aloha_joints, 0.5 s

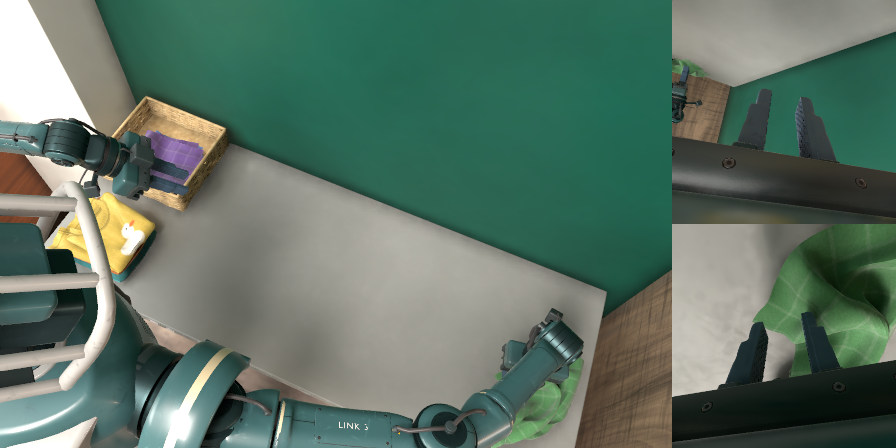R joints 71 75 -90 48 -82 73 -37, 390 -674 819, -1 0 -100, 16 -99 0, 34. L joints 92 57 -88 131 77 -45 21, 415 60 1022, 38 -65 -66, 86 50 0, 25. Torso joints 370. Base. Camera -15 -396 1911, 46 15 -88, 39 -92 5
[1.597, 0.993, -1.543, 2.287, 1.350, -0.785, 0.360, 0.23, 1.236, 1.302, -1.567, 0.843, -1.429, 1.282, -0.642, 0.31, 0.370, 0.000, 0.000, 0.000]

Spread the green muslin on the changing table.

[1.597, 0.993, -1.543, 2.287, 1.350, -0.785, 0.360, 0.23, 1.170, 1.259, -1.570, 0.782, -1.390, 1.225, -0.669, 0.31, 0.370, 0.000, 0.000, 0.000]
